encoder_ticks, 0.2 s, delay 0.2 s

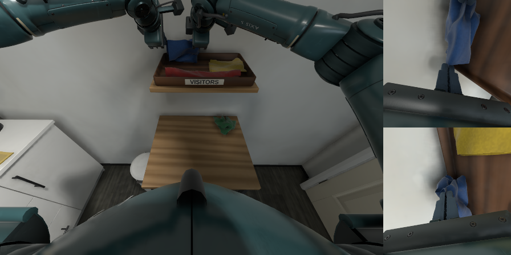R joints 103 14 -84 74 -124 71 152, 671 -19 457, 80 9 -60, -60 0 -80, 2. L joints 113 28 -99 82 66 -61 -28, 670 106 460, 80 -9 -59, -60 -1 -80, 2. Torso joints 430. Base. Head 0 48. Camera 108 0 596, 67 0 -74, 0 -100 0
3220,2205,1089,2885,632,2857,3778,2,3329,2362,927,2985,2804,1359,1729,2,430,0,0,2048,2049,2594

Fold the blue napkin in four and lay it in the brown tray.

3206,2222,1099,2935,681,2911,3791,3,3322,2382,935,3033,2857,1308,1731,3,430,0,0,2048,2050,2593
